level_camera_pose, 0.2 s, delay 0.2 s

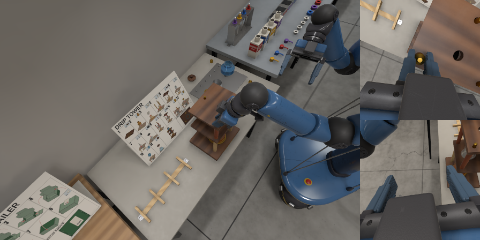R 357 595 496, -43 53 -73, -86 0 51, 94. L 63 663 366, -39 91 17, 41 0 91, 20. Base. Camera 988, -11 86 49, 99 12 0
R589649374457553427414500551094 L516666341461591517541500591020 B500500500

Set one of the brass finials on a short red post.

L516665341463591517541500591001
